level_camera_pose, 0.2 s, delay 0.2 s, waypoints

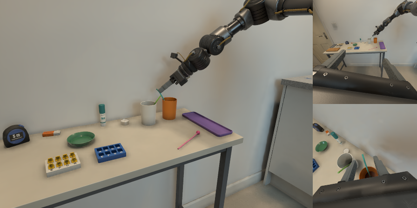R 32 212 896, -73 67 18, 24 0 97, 50. L 411 -5 76, -57 18 80, 80 34 49, 110. Camera 356, 0 31 95, 100 -1 0
R508553474427567518524500597050 L603499269443518580580534549110

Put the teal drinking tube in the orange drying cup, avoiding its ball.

R510548473427567518524500597050
